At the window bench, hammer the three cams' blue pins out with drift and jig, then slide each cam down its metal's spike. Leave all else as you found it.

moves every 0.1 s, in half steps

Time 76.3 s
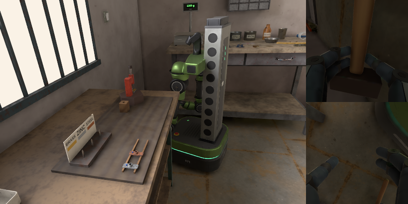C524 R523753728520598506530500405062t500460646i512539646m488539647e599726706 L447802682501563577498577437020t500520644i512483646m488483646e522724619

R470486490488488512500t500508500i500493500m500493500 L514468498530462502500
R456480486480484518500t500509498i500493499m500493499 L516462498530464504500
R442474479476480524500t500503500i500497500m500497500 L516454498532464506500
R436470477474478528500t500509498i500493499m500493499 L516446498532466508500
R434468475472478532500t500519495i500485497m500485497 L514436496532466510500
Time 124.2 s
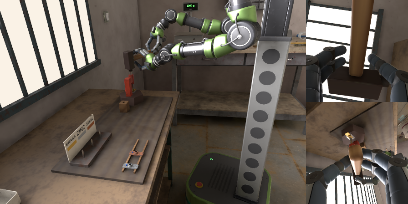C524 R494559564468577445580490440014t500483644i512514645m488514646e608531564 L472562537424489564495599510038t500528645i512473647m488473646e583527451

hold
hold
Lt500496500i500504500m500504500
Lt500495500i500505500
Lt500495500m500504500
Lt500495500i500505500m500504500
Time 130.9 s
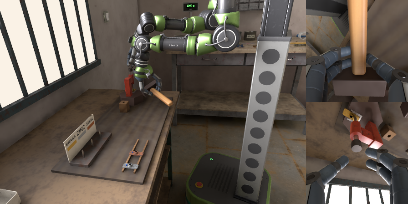C524 R464568530461591485536500407030t500477645i512523647m488523646e575520548 L496595490541590511413543476020t500522645i512483646m488486645e571531463

L498550472498544520500t500466482m500520489
L496550472498542520500
L494546478500536518500
L496542484500526518500
L498536490500518516500
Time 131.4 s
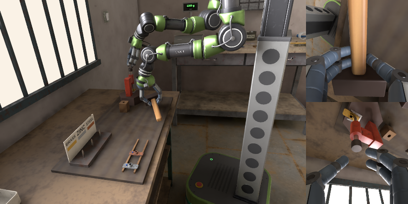C524 R464568530461591485536500407030t500477645i512523647m488523646e575520548 L495607484531595500405531502020t500522645i512483646m488486645e576530462

L500530494500510514500
L502524498502504512500
L502520500502502510500
hold
L502502500t500468484m500523489
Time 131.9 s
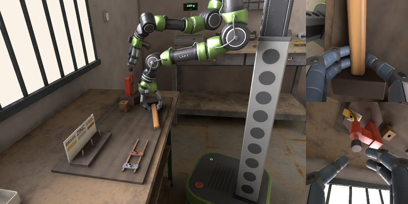C524 R464568530461591485536500407030t500477645i512523647m488523646e575520548 L494614483523597499403523507020t500520644i512482647m488484645e579529461

hold
hold
Lt500470485i500527487m500525487
hold
R504502502 L504500500t500484494i500515494m500514494
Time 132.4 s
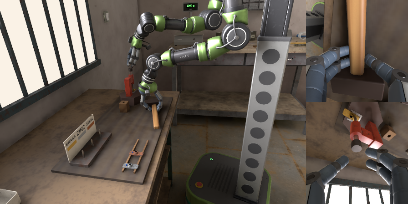C524 R464568530461591485536500407030t500477645i512523647m488523646e575520548 L494614483522598499403522507020t500519644i512481647m488483645e579529461

R504510502 Lt500499500i500501500m500500501
R504522502 Lt500501500i500499500m500499500
R504530502 Lt500503500i500498500m500498500
R504532502 Lt500504500i500497499m500497499
R504528502 Lt500507500i500492499m500493499
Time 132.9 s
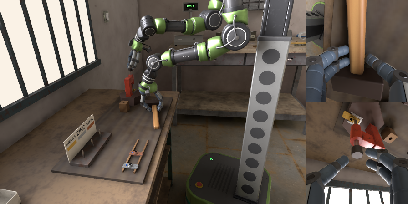C524 R464572530461591485536500407030t500477645i512523647m488523646e575520548 L495615483522597499403522507026t500522644i512478647m488480646e579529461

R504522502 Lt500507501i500493499m500492500
Lt500504501i500496500
hold
Lt500501500
R502498500t500504500i500495500m500496500
hold
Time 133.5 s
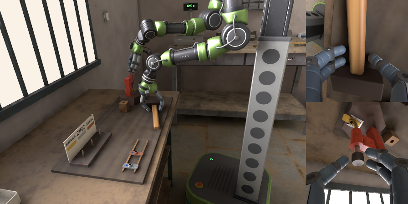C524 R464575531461591485536500407029t500477645i512522647m488523646e575520548 L495615483523597499403523507040t500529645i512472647m488472646e579529461

Rt500504500i500495500m500496500
Rt500504500i500495500m500496500
Rt500504500i500495500m500496500
Rt500504500i500495500m500496500 L502498502
Rt500499500i500499500m500496500
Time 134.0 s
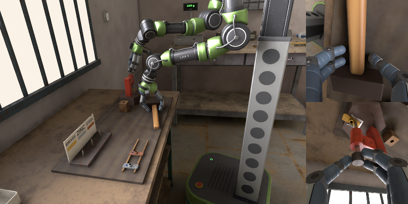C524 R464575531461591485536500407017t500483645i512516647m488516646e575520548 L495615483523597499403523507040t500529645i512472647m488472646e579529461

Rt500499500m500496500
Rm500495500
Rt500501500i500498499m500500499
Rt500506498i500494498m500498499
Rt500510496i500492497m500495497 L502498500
